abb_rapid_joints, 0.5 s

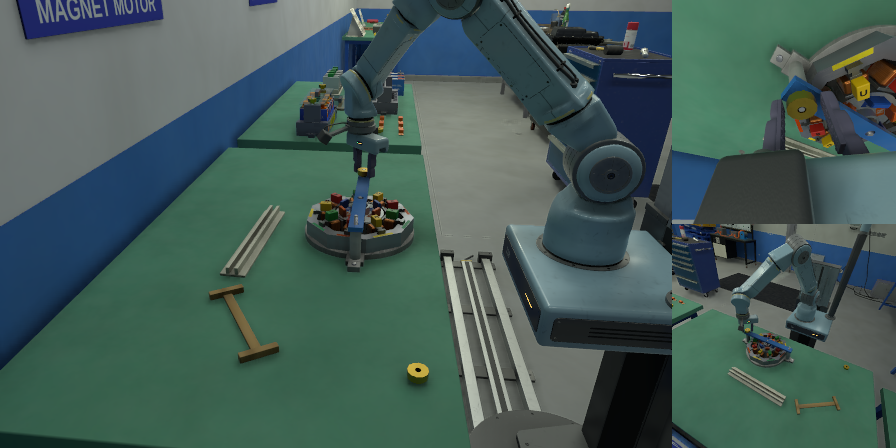R joints 6 39 -30 104 13 52 73, 512 -231 103, 0 0 -100, -69 72 0, 37. Torso joints 544. Base. Camera 450 920 498, 9 -90 -43, -99 -10 1
MoveAbsJ [6.2,38.6,-29.9,103.9,12.6,51.7,73.0], vmax, fine, tool0;
g_MoveTo 36.9;
Set_torso [543.8];
Set_base [0.0,0.0,0.0];

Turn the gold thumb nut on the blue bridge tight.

MoveAbsJ [16.8,35.2,-11.3,104.7,-2.9,47.8,23.4], vmax, fine, tool0;
